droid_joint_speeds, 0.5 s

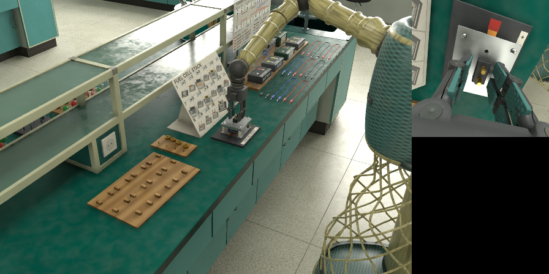R joints 109 51 49 109 93 61 -13, 692 -299 934, 0 0 -100, -91 42 0, 36. Torso joints 758. Base. Camera 674 1484 1934, 8 -84 -53, -100 -9 0

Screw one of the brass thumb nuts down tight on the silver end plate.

[-0.07, -0.28, 0.16, -0.38, 0.22, 0.07, -0.98, 0.68, 0.000, 0.000, 0.000, 0.000]
